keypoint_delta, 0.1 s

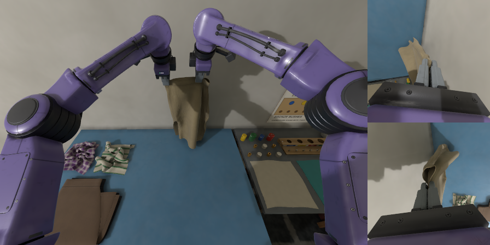R 63 262 524, -3 91 42, 0 42 -91, 6. L -74 275 524, 0 90 43, 0 -43 90, 9. Base. Head 0 45. Camera 1555, 0 71 71, 100 0 0

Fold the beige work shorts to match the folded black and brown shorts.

R500512481500502496500499504 L501513482500502495500498503 B500500500
